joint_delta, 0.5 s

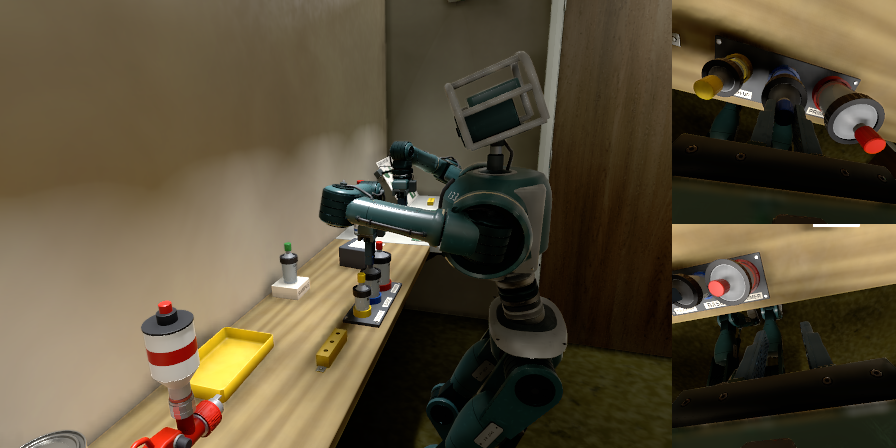R joints 93 69 -65 133 111 -109 68, 301 -259 242, 0 0 -100, 0 -100 0, 40. L joints 101 4 -96 97 -81 84 -88, 367 -69 148, 2 0 -100, 0 -100 0, 21. Torso joints 398. Base. Camera 66 1090 606, 32 -91 -28, -95 -32 -5

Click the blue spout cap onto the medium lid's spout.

R500499499495499499497500 L483496479487500479488488 T499 B500500500
